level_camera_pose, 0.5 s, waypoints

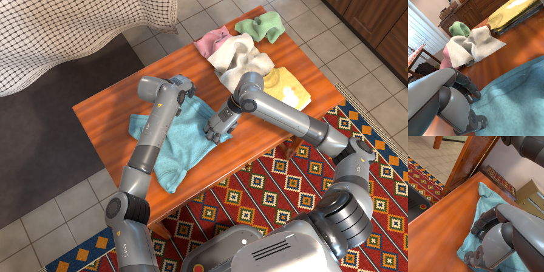R 53 1047 407, 1 100 0, -82 1 -57, 34, tips 17 21 124, 26 72 125, 6 72 125, -15 73 121. L -81 1047 544, -1 100 0, -63 0 -78, 34, tips 16 -22 124, 26 -72 125, 6 -72 125, -15 -72 121. Base. Camera 1834, -1 93 36, 100 1 0
R513762352501600500418501443034t500500500i500500500m500500500r500500500 L480762386499600500437500422034t500500500i500500500m500500500r500500500 B500500500

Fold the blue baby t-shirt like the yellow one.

R513763352501600500418501443035 L480764386499600500437500422033
